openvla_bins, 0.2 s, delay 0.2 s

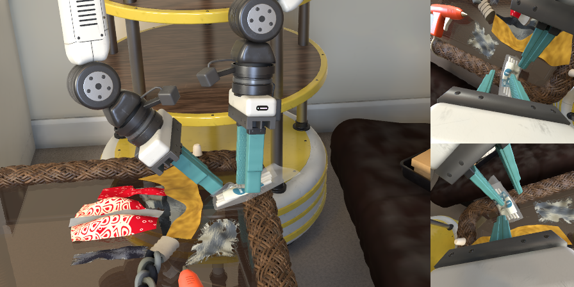R -4 68 1200, 70 61 36, 1 51 -86, 0. L 54 60 1163, -3 97 22, -24 -22 95, 40. Camera 681, -4 -86 -50

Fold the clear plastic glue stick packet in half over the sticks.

134 123 126 128 128 128 0 128 128 128 128 128 128 93
